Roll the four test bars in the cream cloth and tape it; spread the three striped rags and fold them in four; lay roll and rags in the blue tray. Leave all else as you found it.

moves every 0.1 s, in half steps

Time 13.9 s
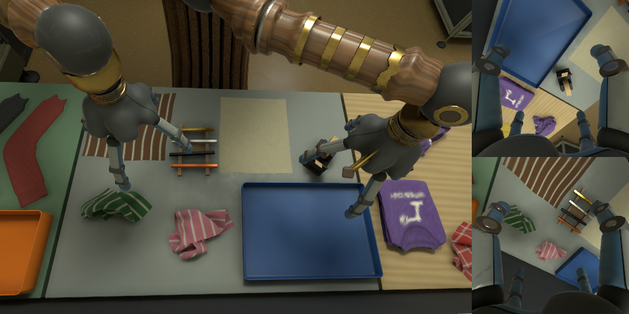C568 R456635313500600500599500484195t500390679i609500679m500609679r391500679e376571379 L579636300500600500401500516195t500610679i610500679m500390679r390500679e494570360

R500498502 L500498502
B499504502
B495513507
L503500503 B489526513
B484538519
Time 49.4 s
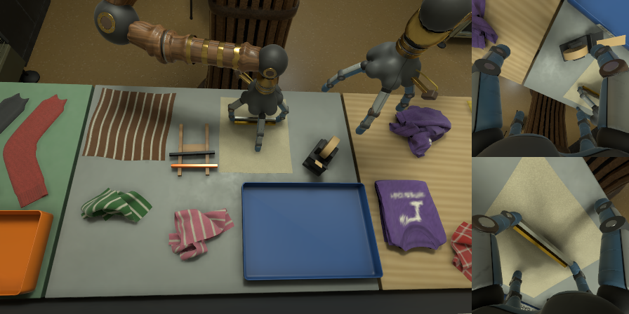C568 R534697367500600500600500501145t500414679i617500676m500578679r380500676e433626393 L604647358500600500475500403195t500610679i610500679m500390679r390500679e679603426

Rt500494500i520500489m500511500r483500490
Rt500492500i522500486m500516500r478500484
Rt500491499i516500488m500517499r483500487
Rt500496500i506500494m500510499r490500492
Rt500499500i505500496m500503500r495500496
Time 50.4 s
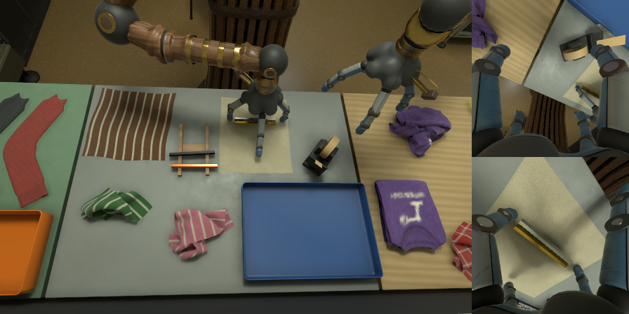C568 R534697367500600500600500501170t500405679i642500661m500595679r354500658e433626393 L604647358500600500475500403195t500610679i610500679m500390679r390500679e679603426

R497478501i505500496
R496466500i505500496
R496464500
R491474496
R482486492499498502500
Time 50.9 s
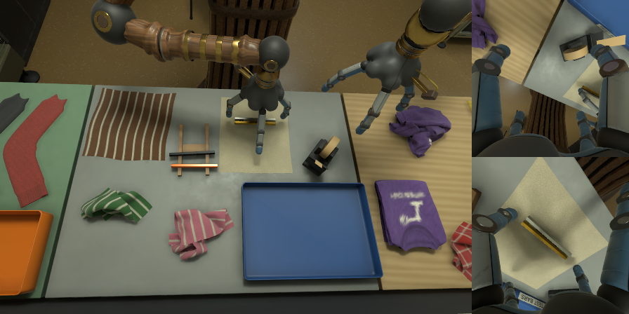C568 R532690366500600500600500501170t500405679i646500658m500595679r354500658e432624392 L605647358499600500475500403195t500610679i610500679m500390679r390500679e679603426

R468492483500496500500
R456494471500496500500
R442496463
R431496456500498500500
R424496449
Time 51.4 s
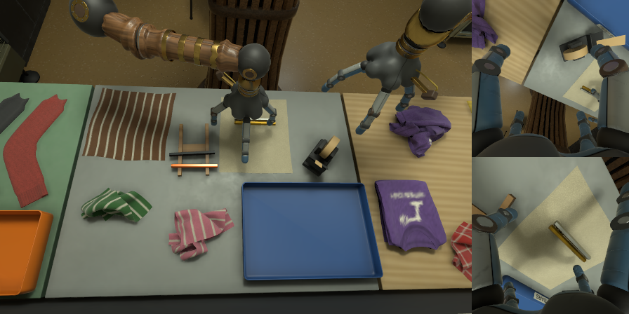C568 R520689358500600500600500504170t500405679i646500658m500595679r354500658e422619392 L604647358499600500475500403195t500610679i610500679m500390679r390500679e679603426

R418496447500498500500
R416496446
R413496442
R417498444500498500500
R420498447
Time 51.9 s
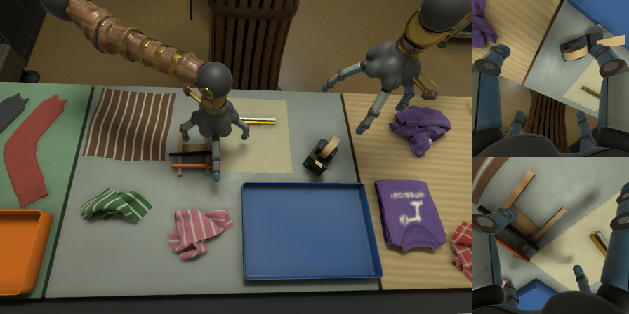C568 R496688341500600500600500506170t500405679i646500658m500595679r354500658e408610394 L604647358499600500475500403195t500610679i610500679m500390679r390500679e679603426

R427496452
R436496461500498500500
R448498468
R464498478499498502500
R476502486499498502500
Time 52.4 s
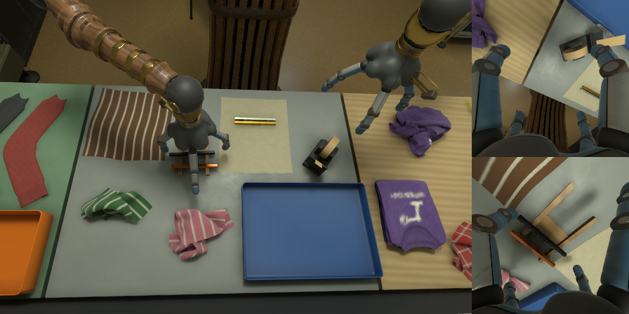C568 R482688332500600501600500508170t500405679i646500658m500595679r354500658e401605396 L604647358500600500475500403195t500610679i610500679m500390679r390500679e679603426

R485508494
R490516498498500499500
R494524500
R494526500
R496524500
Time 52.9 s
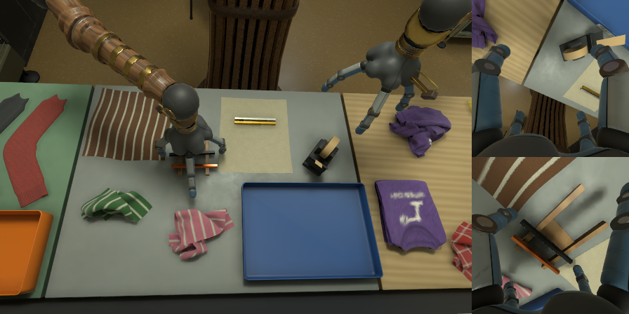C568 R479694330500600500600500508170t500405679i646500658m500595679r354500658e401606397 L604647358500600500475500403195t500610679i610500679m500390679r390500679e679603426

R497516501
hold
hold
hold
Rt500505500m500495500
Rt500511500m500489500
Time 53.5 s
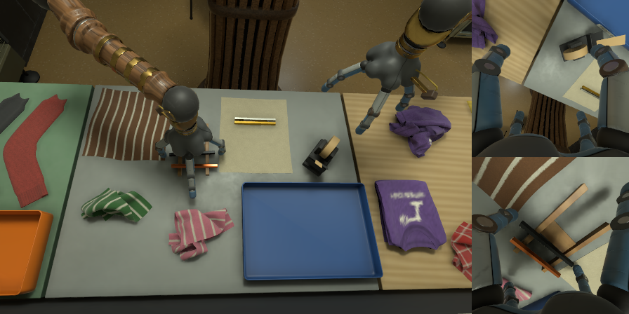C568 R479695331500600500600500508168t500406679i646500658m500594679r354500658e401607397 L604647358500600500475500403195t500610679i610500679m500390679r390500679e679603426

Rt500511500m500488500
Rt500508500m500488500
Rt500504500m500495500
Rt500494500m500498500
Rt500498500i498500502m500492500r502500502
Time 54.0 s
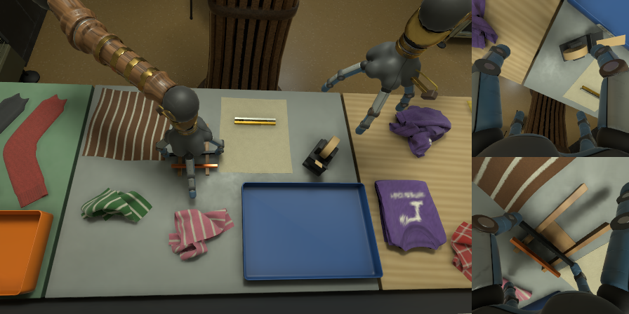C568 R479695331500600500600500508149t500413679i646500658m500582679r354500658e401607397 L604647358500600500475500403195t500610679i610500679m500390679r390500679e679603426

R499500502t500504501i494500505m500486500r506500505
Rt500508501i492500507m500485500r510500508
Rt500511500i492500506m500481499
Rt500514500i492500506r508500506
Ri492500506r508500506
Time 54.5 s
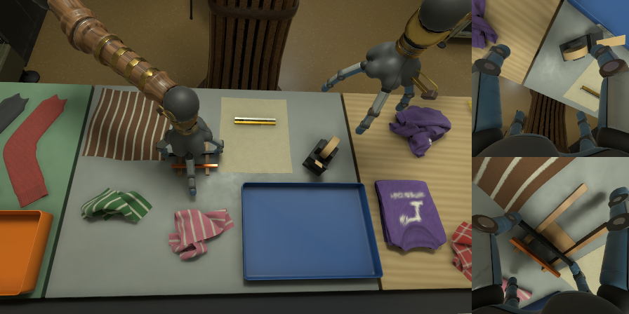C568 R479695330500600500600500508144t500414679i636500666m500578679r364500666e401607397 L604647358500600500475500403195t500610679i610500679m500390679r390500679e679603426

Ri492500505r508500505
Ri492500505r508500505
hold
R501492503i493500504r507500504
R503480503
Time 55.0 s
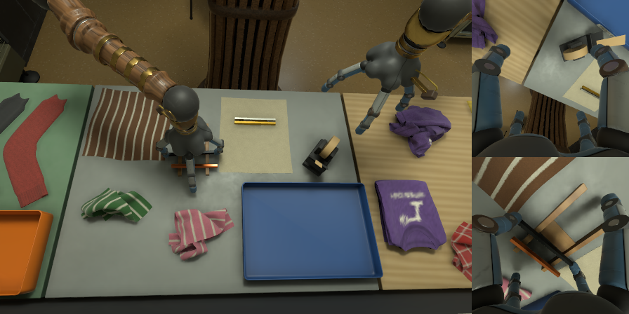C568 R479694331500600500600500508144t500414679i624500673m500578679r377500674e401606397 L604647358500600500475500403195t500610679i610500679m500390679r390500679e679603426

R504472506
R506472507i496500502r503500501
R512478512500502500500
R521486517500504500500i497500501r502500501
R535494525i498500501r503500501
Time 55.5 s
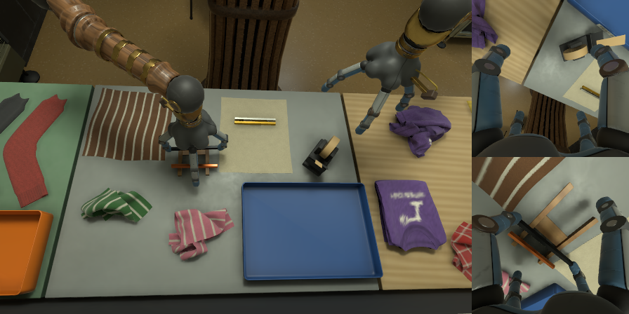C568 R483689333500600500600500506144t500414679i618500676m500578679r381500676e401606397 L604647358500600500475500403195t500610679i610500679m500390679r390500679e679603426

R550498536500502500500i498500501
R563498548i497500501r503500501
R573498554500502500500
R582498558
R585498561502502501500
